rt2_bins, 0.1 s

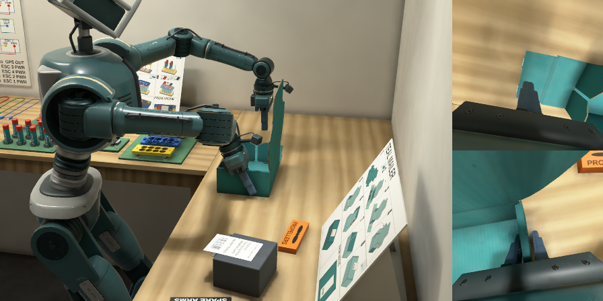R 467 9 25, 44 -17 -88, -20 -98 9, 20. L 534 386 77, 4 -1 -100, -23 -97 0, 0. Base. Camera 352 -1515 779, 2 92 -38, 100 -3 0

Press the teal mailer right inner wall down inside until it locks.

0 128 128 128 128 128 128 208 129 137 121 129 129 128 255 128 128 128
